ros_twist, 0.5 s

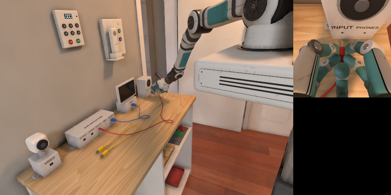R 774 -287 42, 71 20 -67, -37 -71 -60, 20, tips 0 -22 147, 22 -7 146, 8 6 143, 13 -17 94, -9 -5 143. Base. Camera -38 570 512, 67 -63 -39, -71 -70 -9

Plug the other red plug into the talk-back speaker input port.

twist: {linear: {x: 0.029, y: 0.007, z: 0.001}, angular: {x: 0.00, y: 0.00, z: 0.02}}
gripper: {position: 0.017}
thumb: {thumb_x: 0.000, thumb_y: 0.000, thumb_z: 0.000}
index: {index_x: 0.000, index_y: 0.000, index_z: 0.000}
middle: {middle_x: 0.000, middle_y: 0.000, middle_z: 0.000}
ring: {ring_x: 0.000, ring_y: 0.000, ring_z: 0.000}
little: {little_x: 0.000, little_y: 0.000, little_z: 0.000}
cmd_vel: {linear: {x: 0.000, y: 0.000}, angular: {z: 0.000}}
